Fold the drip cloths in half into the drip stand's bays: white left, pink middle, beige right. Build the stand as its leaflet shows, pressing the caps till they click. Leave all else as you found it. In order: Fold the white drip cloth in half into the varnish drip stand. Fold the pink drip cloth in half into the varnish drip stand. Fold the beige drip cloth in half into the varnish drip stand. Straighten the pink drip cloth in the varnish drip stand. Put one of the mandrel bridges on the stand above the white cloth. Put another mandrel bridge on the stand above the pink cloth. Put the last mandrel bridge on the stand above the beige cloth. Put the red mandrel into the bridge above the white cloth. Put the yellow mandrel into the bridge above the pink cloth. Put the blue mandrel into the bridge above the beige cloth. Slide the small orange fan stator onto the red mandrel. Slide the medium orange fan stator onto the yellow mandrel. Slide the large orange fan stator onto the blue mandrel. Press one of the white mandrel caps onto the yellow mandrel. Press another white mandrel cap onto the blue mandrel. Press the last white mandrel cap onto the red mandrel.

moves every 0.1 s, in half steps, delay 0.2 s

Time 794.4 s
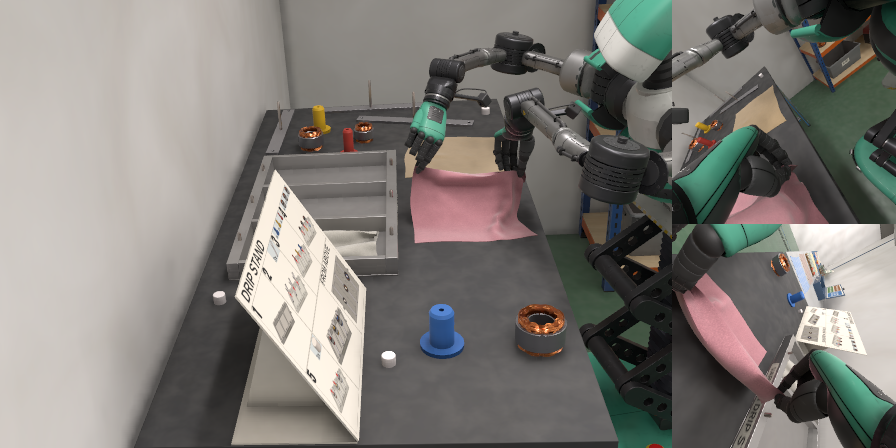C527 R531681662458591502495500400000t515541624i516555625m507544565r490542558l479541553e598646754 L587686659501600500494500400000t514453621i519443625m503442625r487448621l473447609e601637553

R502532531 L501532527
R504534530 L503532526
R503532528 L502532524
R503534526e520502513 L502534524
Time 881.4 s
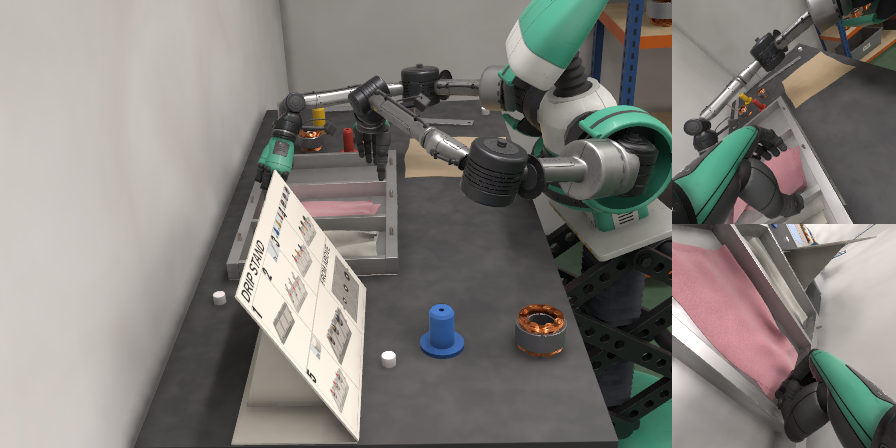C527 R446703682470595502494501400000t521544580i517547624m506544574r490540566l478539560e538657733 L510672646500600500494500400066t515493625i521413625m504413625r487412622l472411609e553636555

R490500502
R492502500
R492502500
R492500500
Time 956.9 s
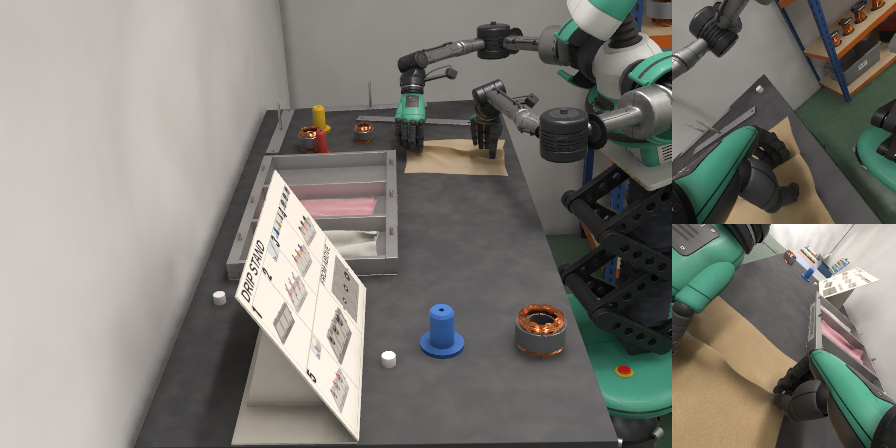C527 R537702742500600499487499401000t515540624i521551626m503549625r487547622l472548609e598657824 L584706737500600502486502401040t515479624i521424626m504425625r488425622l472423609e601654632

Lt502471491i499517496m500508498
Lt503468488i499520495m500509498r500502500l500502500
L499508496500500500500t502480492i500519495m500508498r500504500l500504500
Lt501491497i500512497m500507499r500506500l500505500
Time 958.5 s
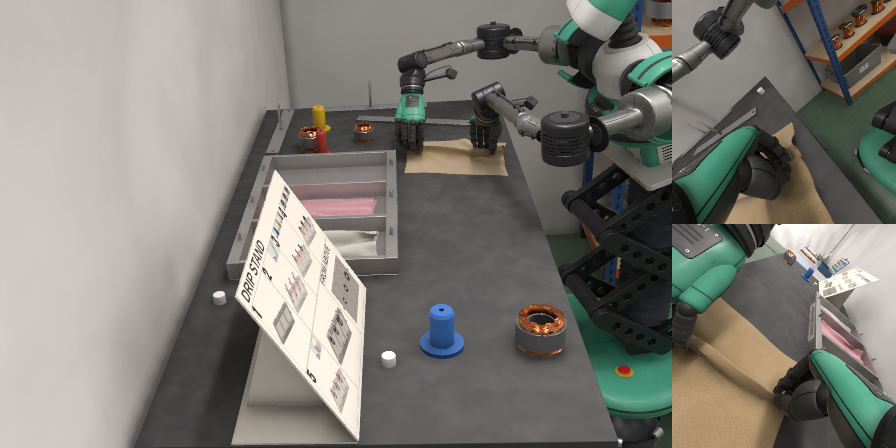C527 R537702742500600499487499401000t515540624i521551626m503549625r487547622l472548609e598657824 L584706737501600505486505401000t516451619i520439624m504441624r488443622l472441609e602655631

Li500519493r500502500l500502500
L501510498m500507497
Lt502482491i498519493
Lr500501500l500501500
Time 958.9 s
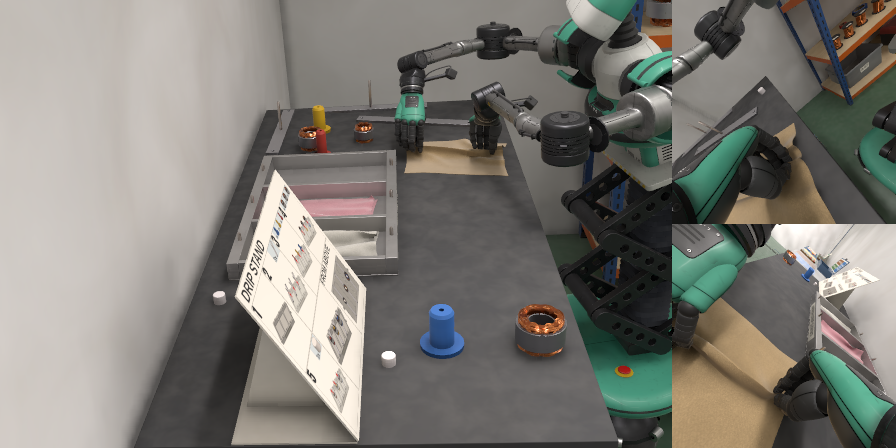C527 R537702742500600499487499401000t515540624i521551626m503549625r487547622l472548609e598657824 L584706737500600505486505401000t517451619i522440625m504444623r488445622l472443609e602655631

L503508497m501505498
Lt502482490i499520492m501506498r500501500l500501500
Lt502481490r500501500l500501500
Li499521492
Lr500501500l500501500
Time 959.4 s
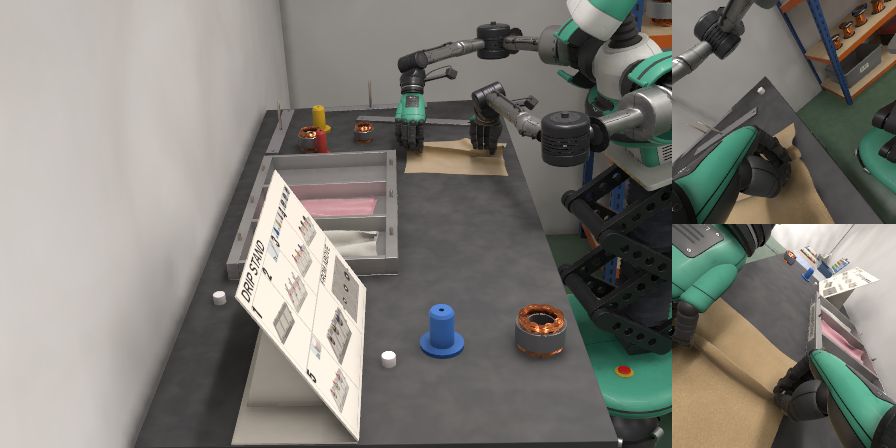C527 R537702742500600499487499401000t515540624i521551626m503549625r487547622l472548609e598657824 L584706737501600505486505401000t517450619i521439625m504444623r488446622l472444609e602655631

Lm501507497
Lt502484491i498519493m501506498
L503508497t500495498i499513496m500503499r500498500l500498500
L501506498t498512504i500501499m500495501r500492500l500493500
L502502500t498518504i500498499m500493501r500491500l500492500
L502500500t498519504m500493501r500493500l500492500
L502494500t499512502i500496500m500495501r500495500l500494500
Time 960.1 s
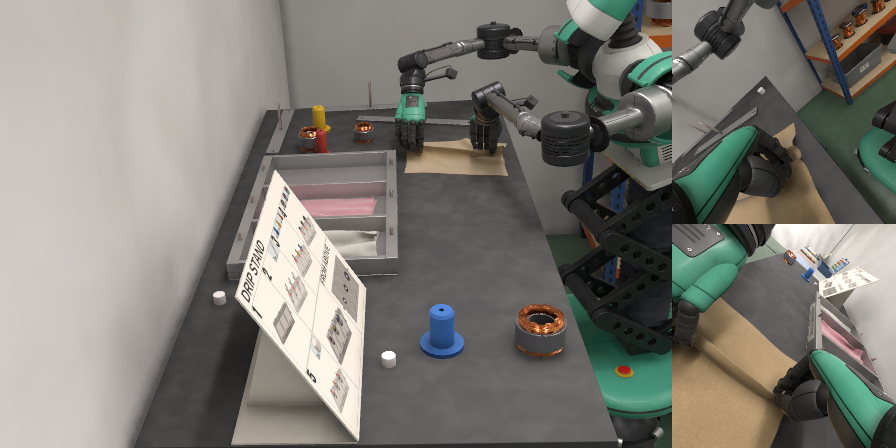C527 R537702742500600499487499401000t515540624i521551626m503549625r487547622l472548609e598657824 L584706737501600505486505401000t516456622i521439625m504442625r488442622l472441609e602655631

L502492500t500509501m500497500l500496500
L500492500498500500500
L500492500t500501500i500499500m500499500r500498500l500498500
L500490500498500500500t500499500m500499500r500499500
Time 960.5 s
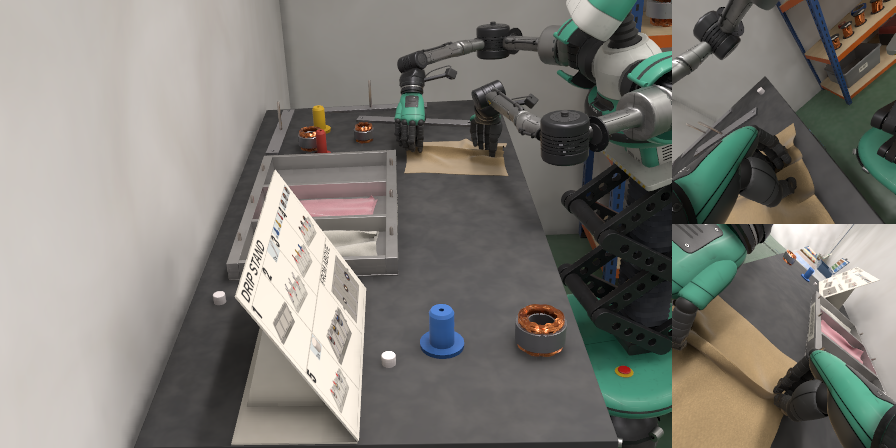C527 R537702742500600499487499401000t515540624i521551626m503549625r487547622l472548609e598657824 L584705736501600504486504401021t514471625i521436625m504436625r488435622l472434609e602655631

L500492500496500501500t500499500i500499500m500498500r500499500
L500492500496500501500
L501492498t500503500i500496500m500496500r500496500l500496500
L501494496498500500500m500497500
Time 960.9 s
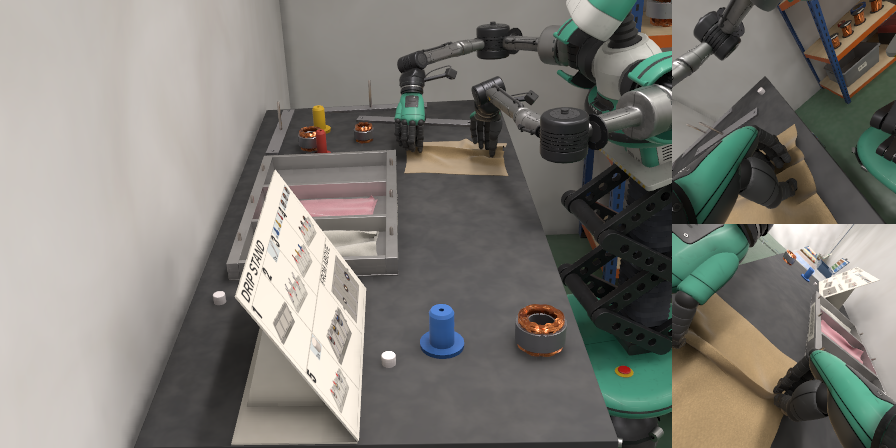C527 R537702742500600499487499401000t515540624i521551626m503549625r487547622l472548609e598657824 L584703736500600502486502401023t515472624i521434625m504434625r488434622l472432609e601653632

L501496496t500505500i500495500m500496500r500495500l500495500
L500496494
L500496494t500503500i500497500m500497500r500497500l500498500
L501498496l500499500
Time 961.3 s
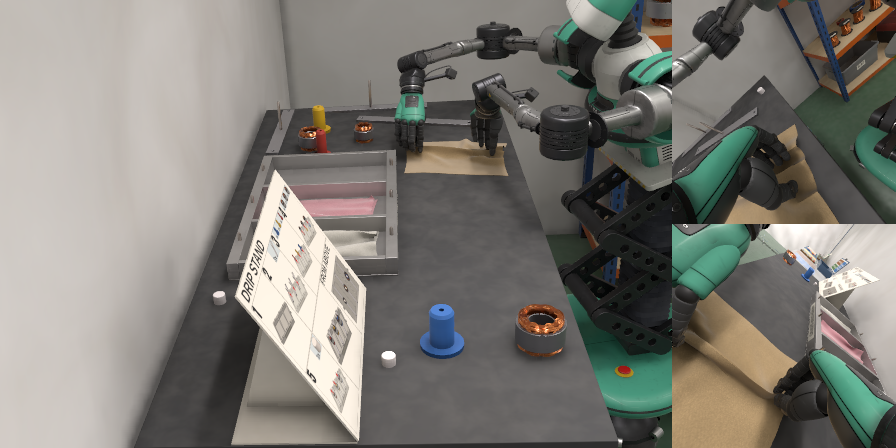C527 R537702742500600499487499401000t515540624i521551626m503549625r487547622l472548609e598657824 L584702736500600501486500401030t515476624i521430625m504430625r488430622l472428609e601652631

L501500498
L501500498
hold
hold
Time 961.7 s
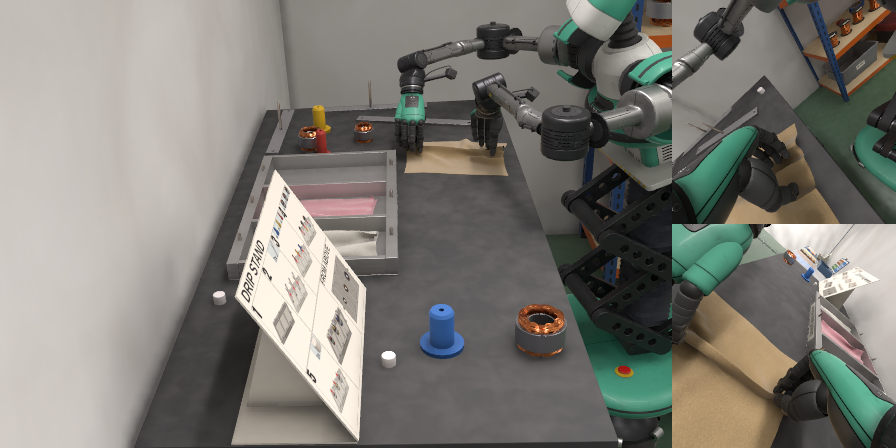C527 R537702742500600499487499401000t515540624i521551626m503549625r487547622l472548609e598657824 L584701735500600500486500401036t515478624i521428625m504428625r488427622l472426609e602652630

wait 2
Lt500503500i500498500m500498500r500498500l500497500
L498500499502500500500
L498504499m500498500
L500508498
L502510500
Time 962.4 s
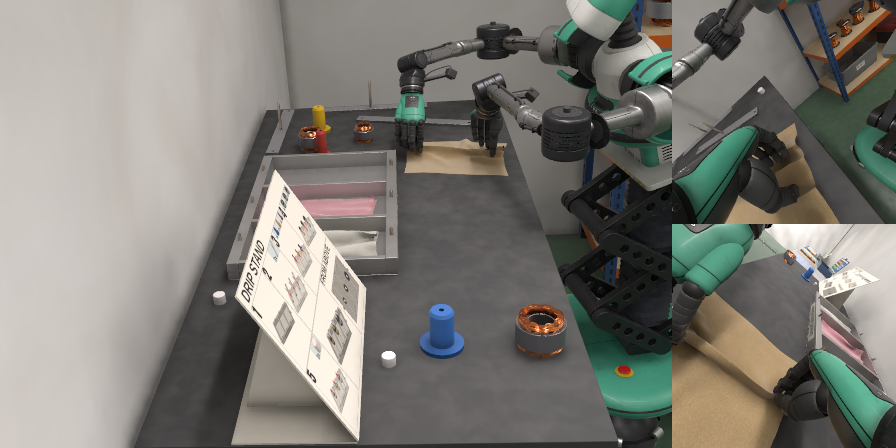C527 R537702742500600499487499401000t515540624i521551626m503549625r487547622l472548609e598657824 L584702734500600501486501401040t514481624i521426625m504426625r488425622l472423609e602653630

L500510500
L500508500
L500506500
hold
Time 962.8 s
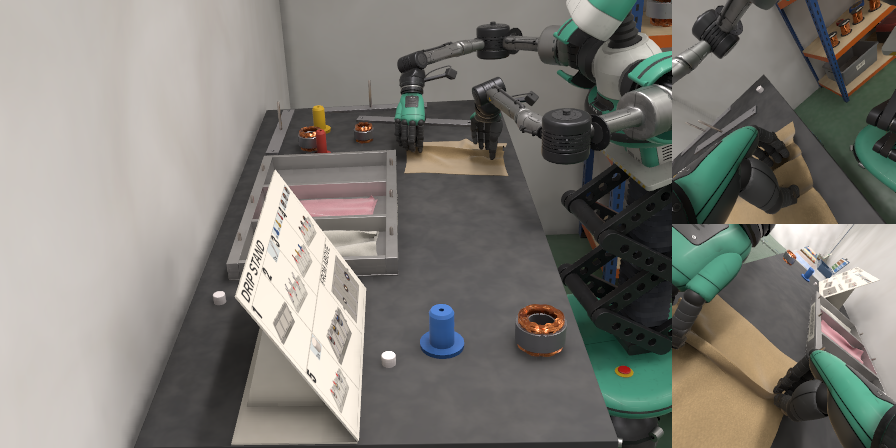C527 R537702742500600499487499401000t515540624i521551626m503549625r487547622l472548609e598657824 L584704734500600501486501401041t514481624i521426625m504425625r488425622l472423609e602654630

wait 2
L500502500
L500506500
L502508500
L502508500
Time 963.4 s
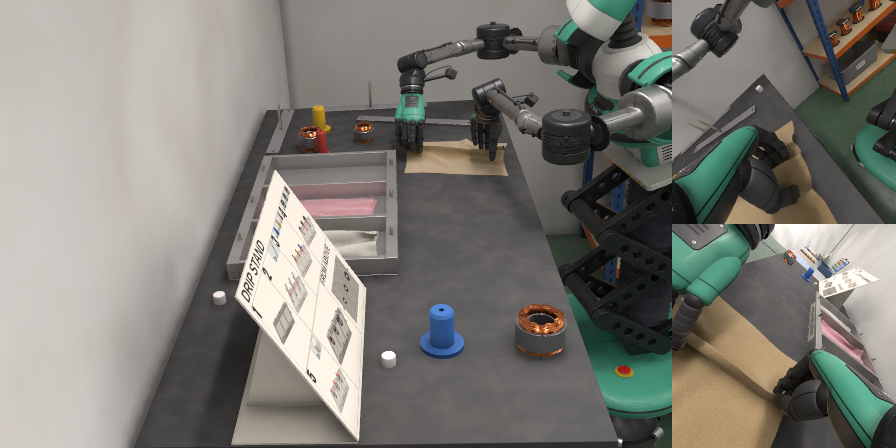C527 R537702742500600499487499401000t515540624i521551626m503549625r487547622l472548609e598657824 L584705734500600501486501401041t514481624i521426625m504425625r488425622l472423609e602655630

L500508500t501500500
L500510500
Lt501500500
hold
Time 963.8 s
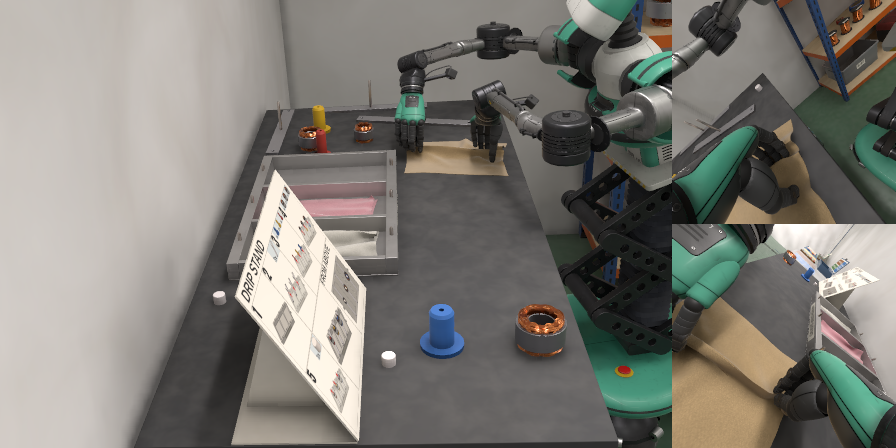C527 R537702742500600499487499401000t515540624i521551626m503549625r487547622l472548609e598657824 L584706734500600501486501401041t514481624i521426625m504425625r488425622l472423609e602655630

hold
L500508500i500499501
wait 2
L500508498t501500500
hold
Li499498500
hold
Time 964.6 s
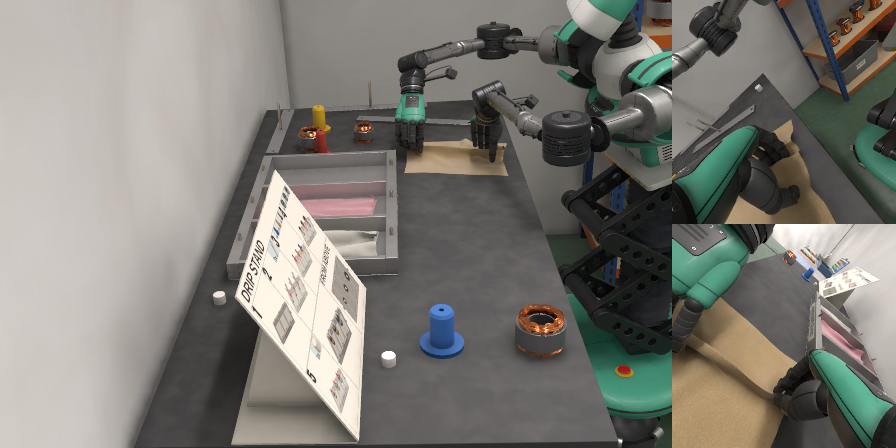C527 R537702742500600499487499401000t515540624i521551626m503549625r487547622l472548609e598657824 L584706734500600502486502401041t514481624i521426625m504425625r488425622l472423609e602655630

Lt502500501
Li500498500
hold
Li500498500
hold
L502508500
hold
L502508500500500498500
hold
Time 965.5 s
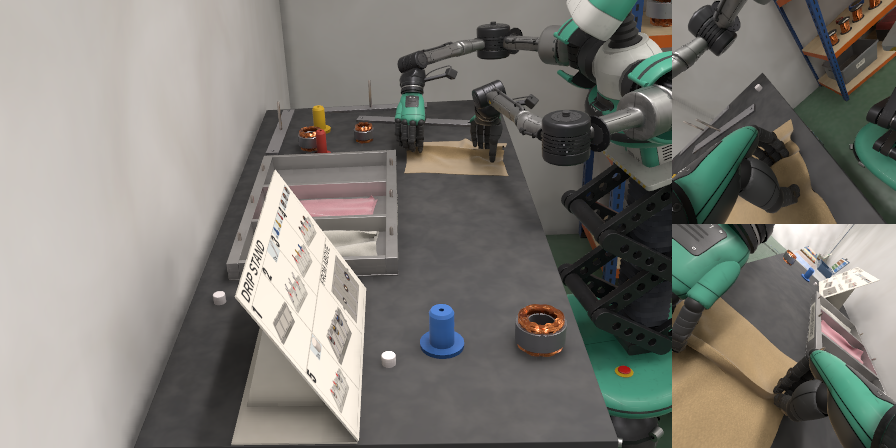C527 R537702742500600499487499401000t515540624i521551626m503549625r487547622l472548609e598657824 L584706734499600501486501401041t515481625i521425625m504425625r488425622l472423609e602655630

Lt502501500i500499501
hold
hold
Li501499500
Lt502501500
